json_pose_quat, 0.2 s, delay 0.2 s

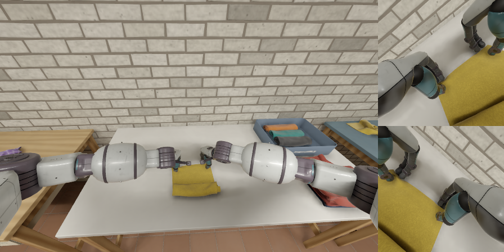R 677 -103 821, -1 0 -100, 96 26 -1, 20, tips 21 39 152, 30 80 155, 6 79 155. L 654 73 820, -2 -1 -100, -100 3 2, 14, tips 21 -43 151, 30 -75 153, 6 -79 154. Base. Head 0 38. Camera 173 0 1504, 79 0 -61, 0 -100 0
{"right": {"position": [0.677, -0.103, 0.821], "rotation": [0.004, -0.607, -0.795, 0.005], "gripper": 0.020, "thumb": [0.021, 0.039, 0.152], "index": [0.030, 0.080, 0.155], "middle": [0.006, 0.079, 0.155]}, "left": {"position": [0.654, 0.073, 0.820], "rotation": [0.011, 0.697, -0.717, -0.004], "gripper": 0.014, "thumb": [0.021, -0.043, 0.151], "index": [0.030, -0.075, 0.153], "middle": [0.006, -0.079, 0.154]}, "base": [0.000, 0.000, 0.000], "head": [-0.001, 0.663]}

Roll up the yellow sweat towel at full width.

{"right": {"position": [0.677, -0.103, 0.817], "rotation": [0.004, -0.607, -0.795, 0.004], "gripper": 0.000, "thumb": [0.023, 0.054, 0.149], "index": [0.029, 0.070, 0.152], "middle": [0.006, 0.074, 0.152]}, "left": {"position": [0.655, 0.073, 0.816], "rotation": [0.009, 0.697, -0.717, -0.003], "gripper": 0.000, "thumb": [0.022, -0.052, 0.150], "index": [0.030, -0.069, 0.153], "middle": [0.006, -0.074, 0.153]}}
